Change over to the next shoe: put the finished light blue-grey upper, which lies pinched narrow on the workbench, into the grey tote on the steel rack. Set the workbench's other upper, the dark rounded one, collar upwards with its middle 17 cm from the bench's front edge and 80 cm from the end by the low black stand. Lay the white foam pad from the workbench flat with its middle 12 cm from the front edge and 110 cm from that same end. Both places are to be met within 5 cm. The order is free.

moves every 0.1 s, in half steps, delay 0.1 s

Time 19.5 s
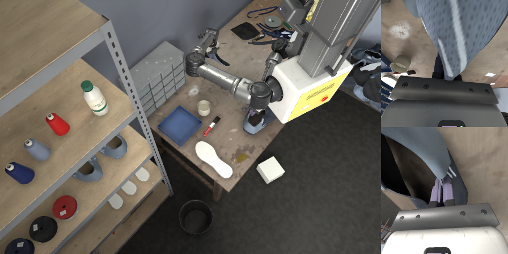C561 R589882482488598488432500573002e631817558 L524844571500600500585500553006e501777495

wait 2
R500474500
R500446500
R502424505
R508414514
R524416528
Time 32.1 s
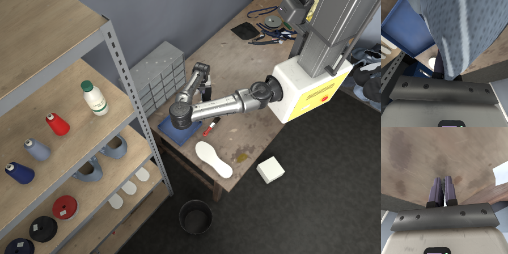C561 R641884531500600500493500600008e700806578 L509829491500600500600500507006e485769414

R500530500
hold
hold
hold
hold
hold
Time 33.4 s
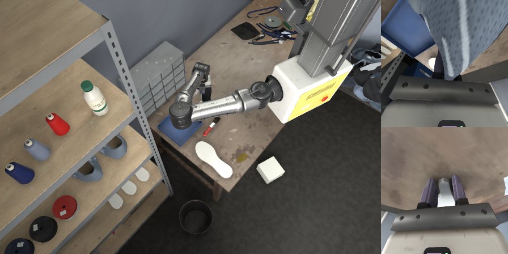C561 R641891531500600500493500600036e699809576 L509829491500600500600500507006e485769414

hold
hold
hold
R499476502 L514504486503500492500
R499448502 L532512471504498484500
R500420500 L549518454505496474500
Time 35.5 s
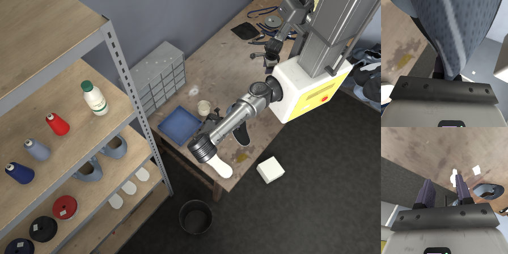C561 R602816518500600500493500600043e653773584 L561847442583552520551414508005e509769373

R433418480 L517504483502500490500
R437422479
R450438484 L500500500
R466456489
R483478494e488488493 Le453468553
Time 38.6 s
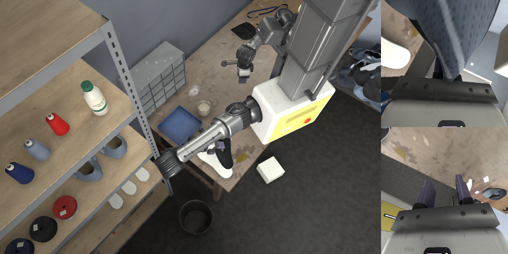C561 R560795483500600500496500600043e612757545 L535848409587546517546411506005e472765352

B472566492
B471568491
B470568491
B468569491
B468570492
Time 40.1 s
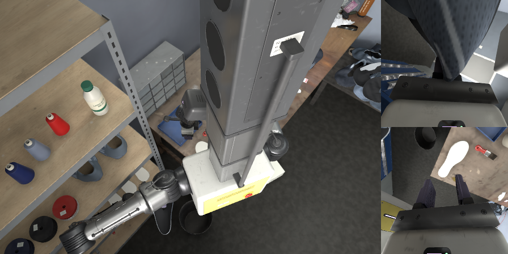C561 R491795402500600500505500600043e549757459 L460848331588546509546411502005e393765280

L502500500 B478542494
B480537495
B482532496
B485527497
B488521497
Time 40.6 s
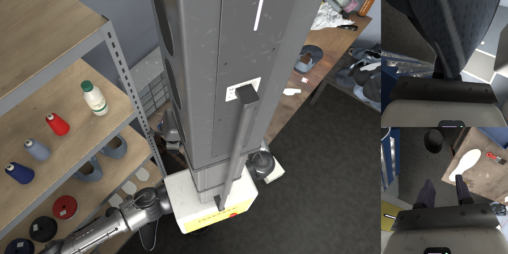C561 R476795384500600500507500600043e536757440 L444847314588546508546411501005e376765264

B491515498
B495510499
hold
hold
hold
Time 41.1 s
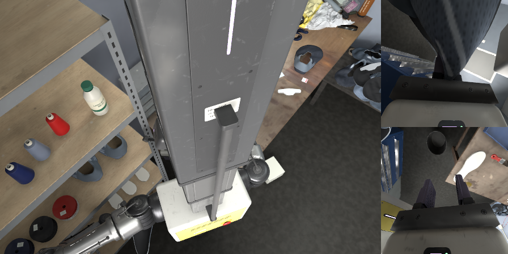C561 R471795378500600500508500600043e531757434 L438847308589546507546411500005e370765259

hold
hold
hold
hold
hold
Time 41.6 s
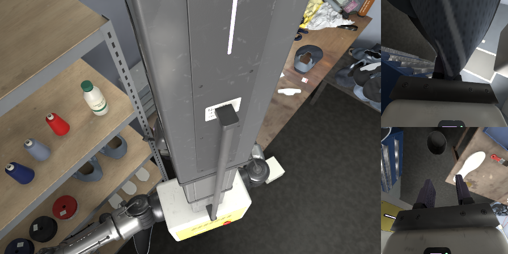C561 R471795379500600500508500600043e531757434 L438847308589546507546411500005e370765259

R500504500 L500504500
R500510500e500510500 L500510500e500510500
R500518500e500520500 L500518500e500520498
R500526500e500528500 L500526500e503528496
R500534500e500534500 L500532500e500534498
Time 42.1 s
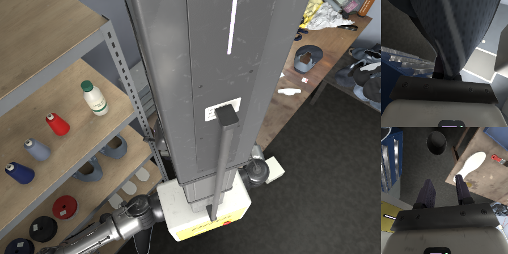C561 R471798379500600500508500600043e531759434 L439850308589546507546411500005e370767259

R500542500e500538500 L500540500e497538504
R500548500e500544500 L500548500e494544509
R500552500e500548500 L500552500e494548509
R500548500e500548500 L500548500e500548502
R500544500e500546500 L500546500e500546498
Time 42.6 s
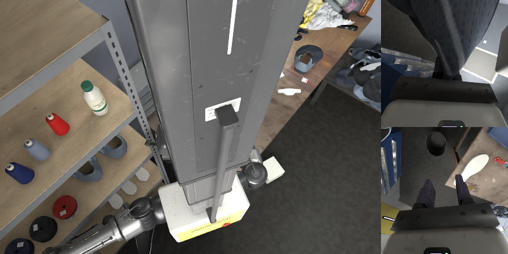C561 R471808379500600500508500600043e531769434 L439860308589546507546411500005e369778260

R500542500e500544500 L500544500e500544498
R500544500e500544500 L500542500e500542500
R500544500e500544500 L500542500e500542500
R500542500e500542500 L500542500e500542498
R500538500e500540500 L500540500e500540498
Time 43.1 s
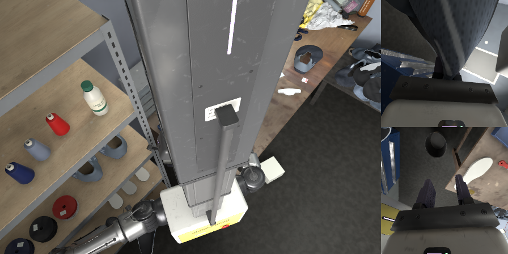C561 R471821379500600500508500600043e531781434 L439873308589546507546411500005e369789260

R500538500e500538500 L500538500e500538498
R500540500e500538500 L500538500e500538500
R500540500e500538500 L500540500e500538502
R500540500e500540500 L500540500e500540500
R500540500e500542500 L500540500e500540498
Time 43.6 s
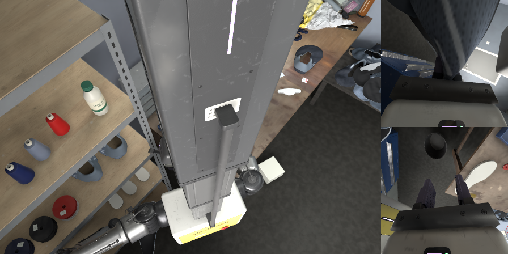C561 R471831379500600500508500600043e531791434 L439883308589546507546411500005e369800260

R500540500e500542500 L500540500e503540496
R500542500e500544500 L500542500e500544498
R500542500e500542500 L500542500e500542500
R500540500e500540500 L500540500e500540500
R500540500e500540500 L500540500e500540498
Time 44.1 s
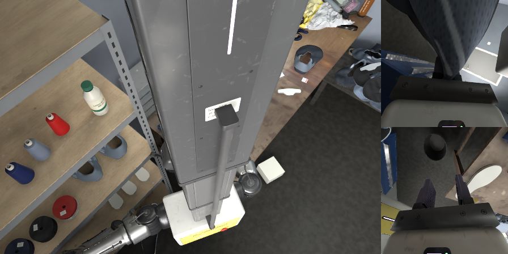C561 R471842379500600500508500600043e531803434 L439894308589546507546411500005e369811260

R500538500e500540500 L500538500e500540498
R500538500e500538500 L500538500e500538500
R500538500e500538500 L500538500e500538500
R500540500e500540500 L500540500e500540502
R500542500e500542500 L500542500e500540500
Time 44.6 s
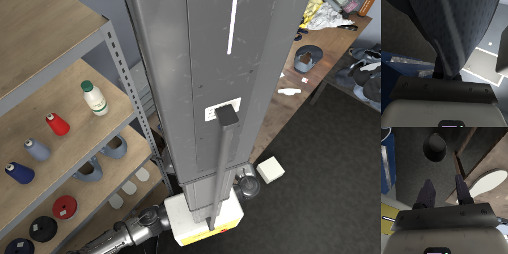C561 R471852379500600500508500600043e531813434 L439904308589546507546411500005e369821260

R500544500e500544500 L500544500e500544500
R500544500e500544500 L500544500e500544498
R500544500e500542500 L500544500e500544500
R500542500e500540500 L500540500e500540498
R500538500e500538500 L500538500e500538498
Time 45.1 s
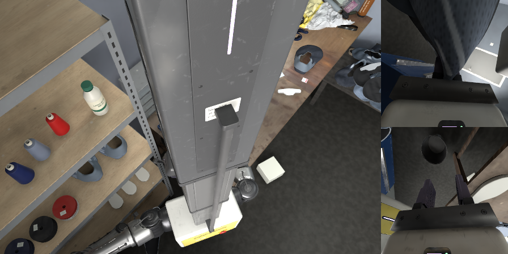C561 R471863379500600500508500600043e531824434 L439916308589546507546411500005e369832260

R500536500e500538500 L500536500e500536498
R500536500e500538500 L500538500e500538500
R500536500e500536500 L500534500e503536496
R500530500e500532500 L500528500e506530493
R500522500e500526498 L500520500e504526489
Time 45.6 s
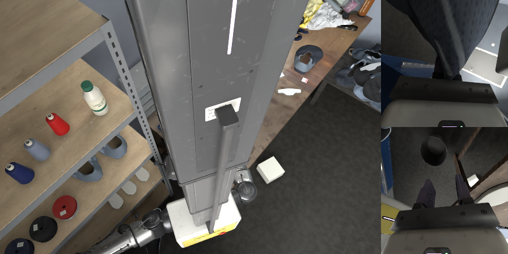C561 R471873379500600500508500600043e531834434 L439925308589546507546411500005e369842260

R500512500 L500514500e503518496
hold
hold
hold
hold
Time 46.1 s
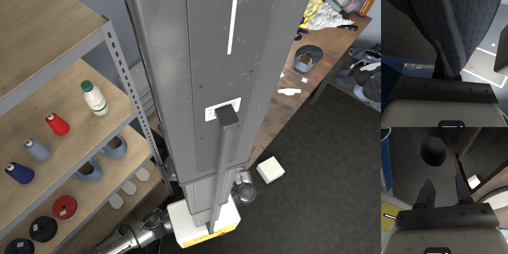C561 R471876379500600500508500600043e531837434 L439928308589546507546411500005e370846259

hold
hold
L494494511508502500500
Re502500500 L487486526518502502500e500494502
L481480541528504502500
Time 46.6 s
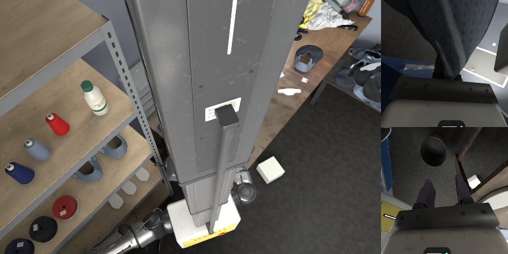C561 R472876378500600500508500600043e531837434 L438927310589546508546411497005e370846258

L477474551534504503500
L474472556538504504500
L475472554538504504500
L473472554540504506500
L471472553540504506500
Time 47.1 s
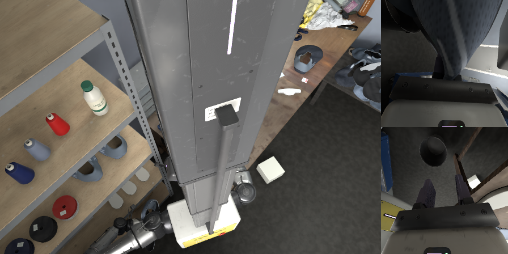C561 R472876379500600500508500600043e531837434 L432921323588544519548418468005e371845257

L471472553539504508500
L471472551537504508500
L469472551537502510500
L467474550538502512500
L468474549538502512500
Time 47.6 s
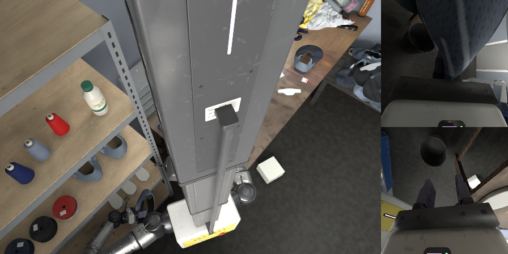C561 R472876379500600500508500600043e531837434 L424913337585543531552438441006e372848256

L468472547536502513500
L466472546536500513500
L464474546536500515500e505522495
L465476544536500515500e505528497
L465474542535500517500
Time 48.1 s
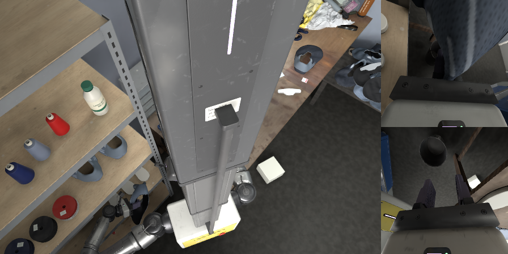C561 R471876379500600500508500600043e531837434 L415906349580541544558468425006e372851255

L461476541535498519500
L459474539535498519500
L459474539535498519500
L458474536532498521500
L458476534532498523500
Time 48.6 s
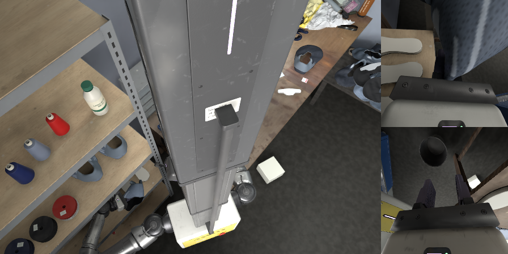C561 R471876379500600500508500600043e531837434 L406900358574539556561499420006e372855255

L457476532532496523500
L455476530530496524500
L451478529530494524500
L452478527530494524500
L450478525529492526500
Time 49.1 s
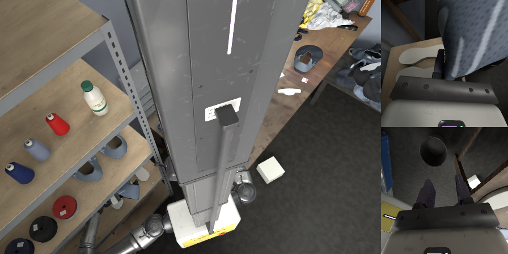C561 R471876379500600500508500600043e531837434 L393893367563535569559537428006e372858256

L449478520527492526500
L447478518527492528500
L446478515525492528500
L442480515525490528500
L440480512525488528500
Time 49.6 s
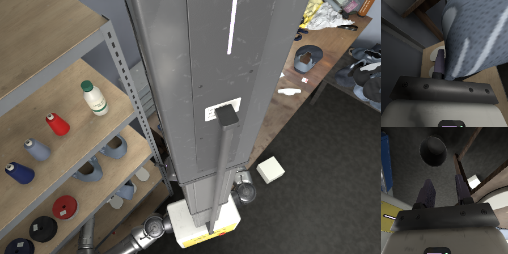C561 R472876379500600500508500600043e531837434 L379887372549531581550566444006e373862255

L439480508525488528500
L438480504523488529500
L435480499523486529500
L429480496521484529500
L428482492521484529500
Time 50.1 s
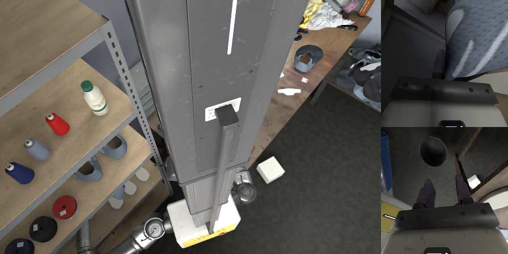C561 R471876379500600500508500600043e531837434 L363882373532523592535587466006e375867254

L423482486521482529500
L418482481521480529500e516550499
L411482474519480526500e519566506
L407484465519480526500e520568510
L401484457518478524500e519566518
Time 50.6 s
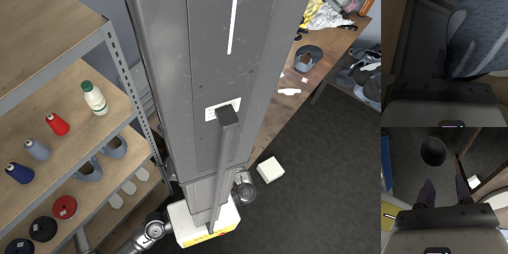C561 R471876378500600500508500600043e531837434 L344878369514513598517597485005e379879254

L396484450516478522500e514556521
L397486444513480517500
L405488444510484512500
R498500500 L424492452507488507500
L446494465504490503500
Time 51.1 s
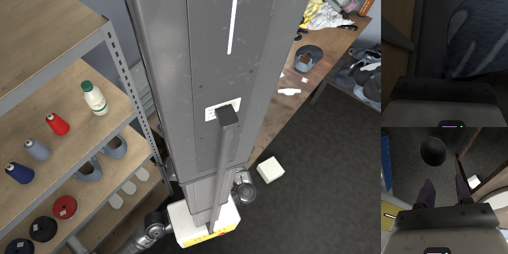C561 R471876379500600500508500600043e531837434 L316874355495500600500600500005e381891259

L473496482502494500500
hold
L500502500
hold
L500500500
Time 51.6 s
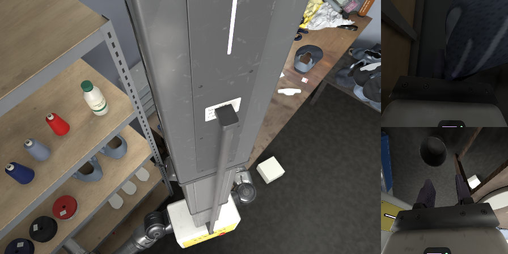C561 R471876379500600500508500600043e531837434 L311874351491499600499600501005e381891260

hold
hold
hold
hold
hold
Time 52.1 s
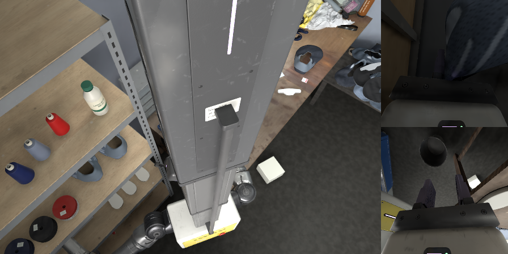C561 R471876379500600500508500600043e531837434 L311874351491499600499600501005e381891260

hold
L498498498
L485486483505500497500
L470474465509498494500
L446472444510496492500
L431482429508492491500
L421500425496488497500
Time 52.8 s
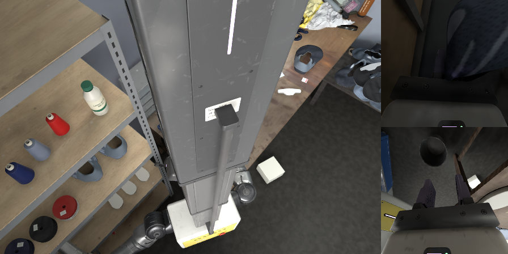C561 R471876379500600500508500600043e531837434 L303869343489494599503600506005e380890261

L426516434483484503500e480460498
L439528451474482509500e483458492
L452534466469484514500
L466536479466484516500
L472536486466486516500
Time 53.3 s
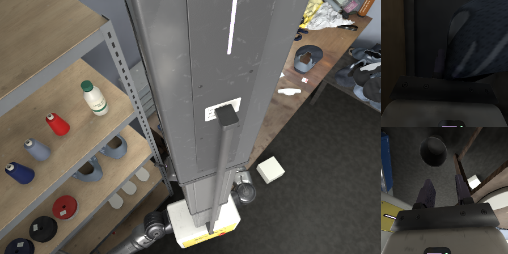C561 R471876378500600500508500600043e531837434 L287875329476511597497599488005e376882261

L477540493466488516500
L478542496466490516500
L480550500464490515500
L481558502465490513500
L484570507463492509500
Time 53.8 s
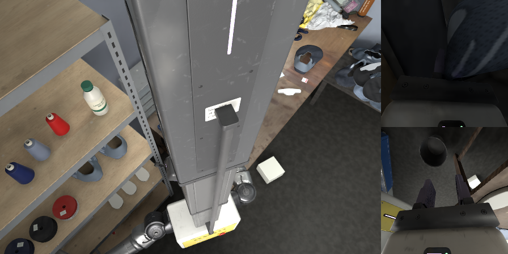C561 R471876379500600500508500600043e531837434 L281886328463535586487590458005e374877259

L488580510463492501500
L494578509465490493500
L499570506466486489500
L504560501466484487500
L505554497468482485500
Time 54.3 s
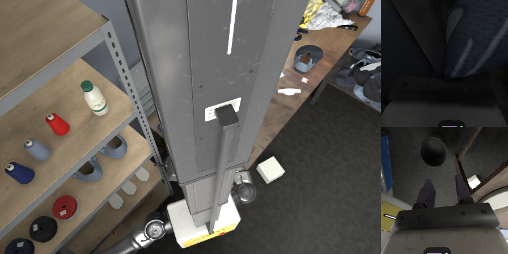C561 R471876379500600500508500600043e531837434 L279905330458561567494572431005e371869261

L505548495470480488500
L505544495470478488500
L506538493471478490500
L506534493473478492500
L506526493478482496500
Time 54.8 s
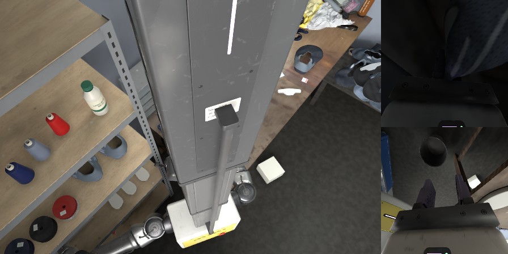C561 R471876379500600500508500600043e531837434 L280917328455580540515551415004e367859265

L503516495484488497500
hold
L500502498
hold
L500500500
hold
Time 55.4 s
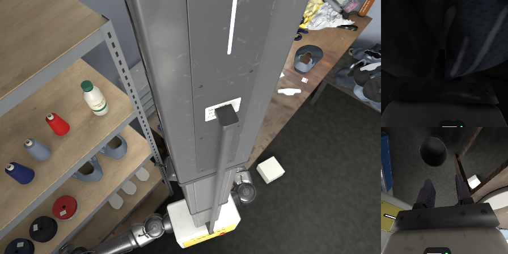C561 R471876379500600500508500600043e531837434 L281920327454584529522543412004e365857268

L500500500500500500540
L500500500500500500540
L500500500500500500540
L500500500500500500540
L500500500500498500540
L500500500500498500540
L500498500500500500540
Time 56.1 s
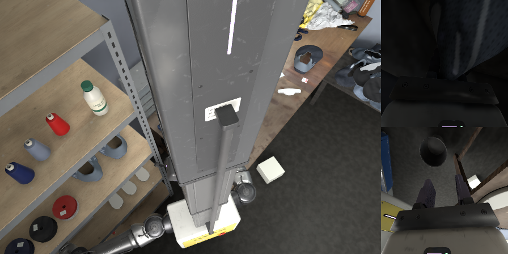C561 R471876379500600500508500600043e531837434 L281920327454584529522543412023e365857268

L500498500500500500540
L500500500500500500540
L500502500500500500540
hold
L500500500
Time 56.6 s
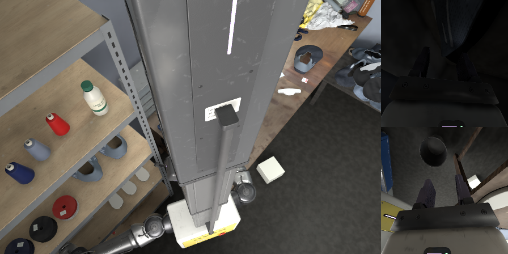C561 R471876379500600500508500600043e531837434 L281920327454584529522543413061e365857268

hold
hold
hold
hold
hold
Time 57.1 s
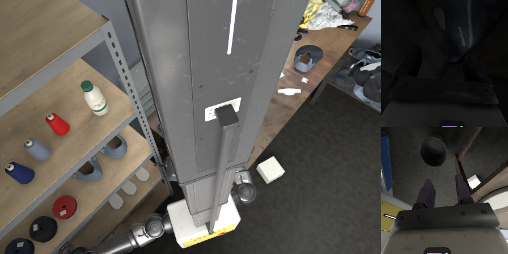C561 R471876379500600500508500600043e531837434 L281920327454584529522543413084e365857268

hold
hold
hold
L502500500
L502500498498500498500
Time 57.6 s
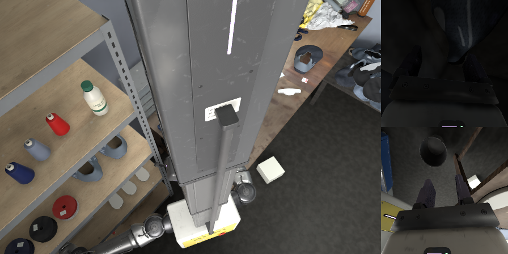C561 R471876379500600500508500600043e531837434 L281920327454584529522543413084e365857268

hold
L500500500500500500500
hold
L500500500
L501494504506502499500
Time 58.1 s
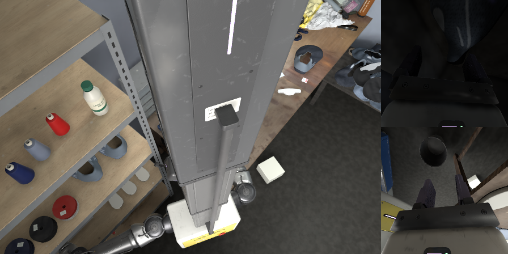C561 R471876379500600500508500600043e531837434 L281920327454584529523542412084e365857268

L500486508516502499500
L502476511526504501500
L505468515533506501500
L507464518537506499500
L506462520539506498500e517536479
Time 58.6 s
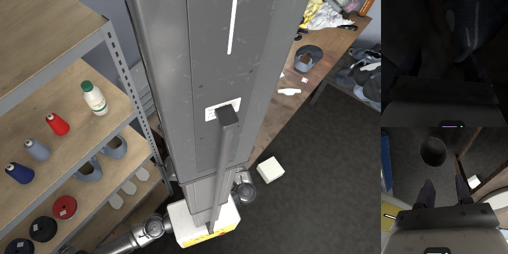C561 R471876379500600500508500600043e531837434 L282916329455578544520556420084e367859264

L509462518539506498500e519542479
L511462518539508498500
L511462517540508496500
L511460517538508493500
L515458515537508491500
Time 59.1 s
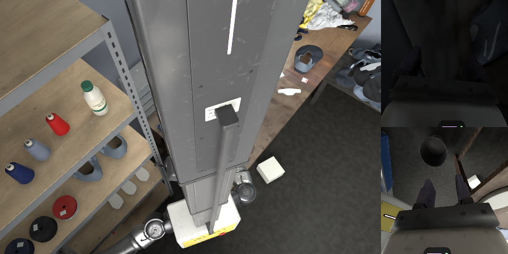C561 R471876379500600500508500600043e531837434 L284906334461559571518580443084e372868260

L517458516537510491500
L520458514537512489500
L520458512535512487500
L524456511534514484500
L528456512530516482500
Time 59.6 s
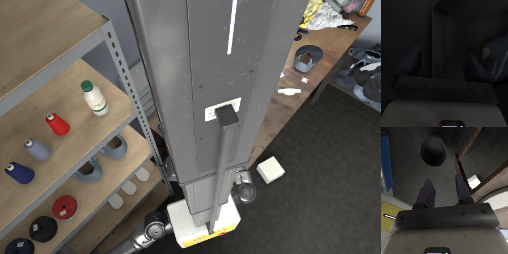C561 R471876379500600500508500600043e531837434 L288896338471538588521592467084e375878260

L533458509527518477500
L536460505523520476500
L540464502520522473500
L545468501514524472500
L549472500508526473500
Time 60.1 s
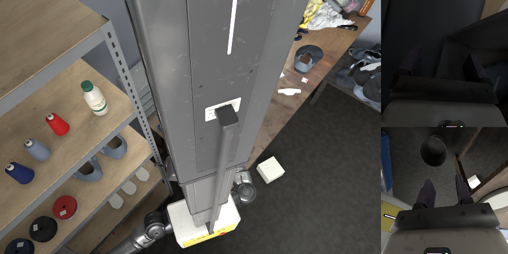C561 R471876379500600500508500600043e531837434 L297884340493517598538592487084e375882261

L550476496501528474500
L550482494497528473500
L553486490495530474500
L555490489493530476500
L556494487490532478500
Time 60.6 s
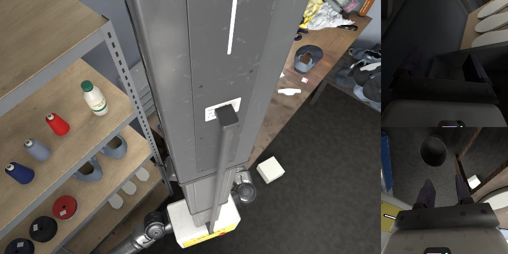C561 R471876379500600500508500600043e531837434 L309879339518514597554582479084e375879260

L558496487489534482500
L560498486491536486500
L566498485495536493500
L573500484500538498500
L572502486508532510500
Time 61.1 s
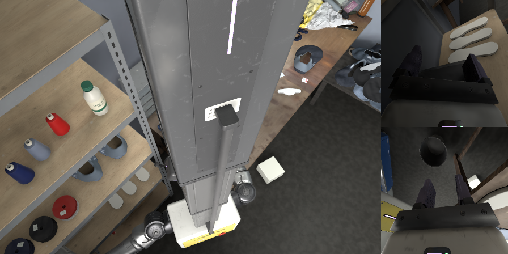C561 R471876379500600500508500600043e531837434 L326877335551516585555569454084e375877258

L567502491516526520500
L564502497521520527500
L561502500523516529500
L565504503522514531500
L572506507520514531500
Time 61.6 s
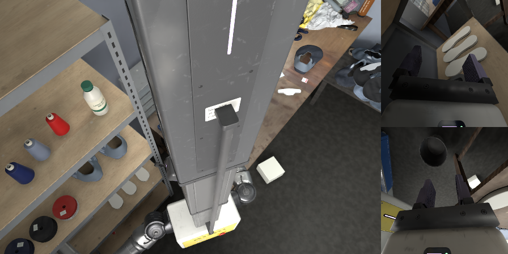C561 R471876379500600500508500600043e531837434 L344878333565516574531583454084e381883254

L588506510519516528500
L602508511517518526500
L612508513514520519500
L616510513510520512500
L618510512505522505500
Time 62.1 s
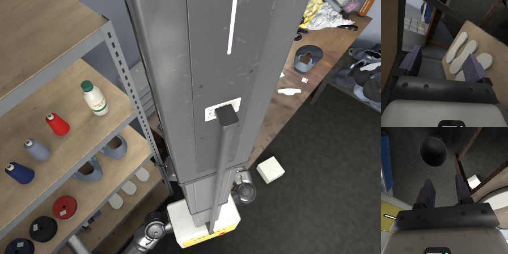C561 R471876379500600500508500600043e531837434 L368880336571521567503594466084e390892249

L616510511500522500500
L616508509497522493500
L618508510494524489500e516512493
L616508509493524486500e511510498
L610508510491522484500e504506501
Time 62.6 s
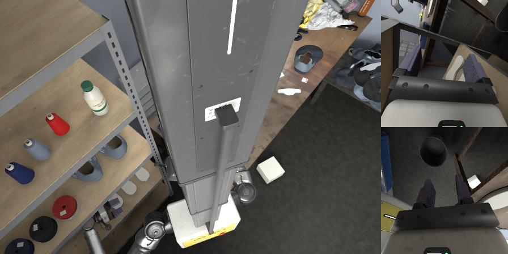C561 R471876379500600500508500600043e531837434 L395882338582521554497595468084e397896246

L590506508491518484500e500502502
L566504505493514486500
L535500501
L510500500
hold
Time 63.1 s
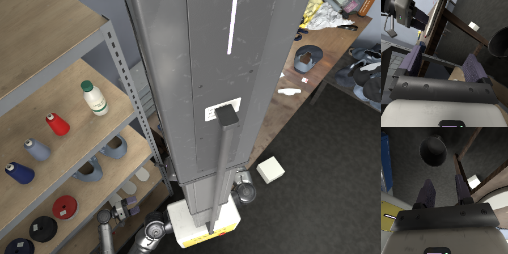C561 R471876379500600500508500600043e531837434 L419883340592513538503592462084e397897246

hold
hold
hold
hold
L500500500
